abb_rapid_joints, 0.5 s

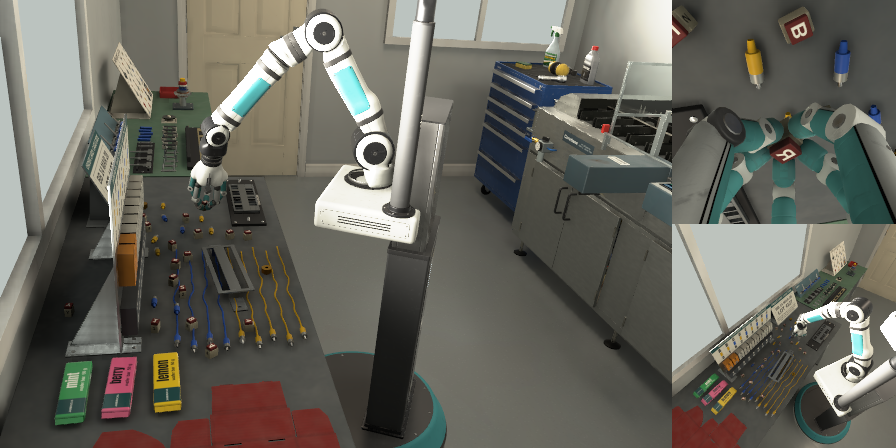R joints -19 22 120 -22 32 70, 532 107 85, 19 -15 -97, 81 -53 24, 17, tips 0 -15 146, 18 -6 146, 10 14 145, -10 14 146, -16 -5 146. Torso joints 693. Base. Camera -221 1751 883, 19 -89 -42, -97 -24 8
MoveAbsJ [-18.7,21.5,120.3,-22.3,32.3,70.3], vmax, fine, tool0;
g_MoveTo 16.7;
Set_thumb [0.0,-14.7,145.5];
Set_index [18.3,-6.1,146.0];
Set_middle [10.4,13.9,145.5];
Set_ring [-10.0,13.7,145.9];
Set_little [-16.3,-5.2,146.0];
Set_torso [693.0];
Set_base [0.0,0.0,0.0];

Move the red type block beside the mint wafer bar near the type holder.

MoveAbsJ [-2.6,32.5,104.9,-19.6,38.8,75.6], vmax, fine, tool0;
g_MoveTo 1.6;
Set_thumb [0.0,-8.4,141.6];
Set_index [2.4,-2.3,137.2];
Set_middle [8.4,8.5,142.7];
Set_ring [-7.7,6.2,141.9];
Set_little [-1.3,-1.4,137.1];
Set_base [-0.1,0.2,0.0];
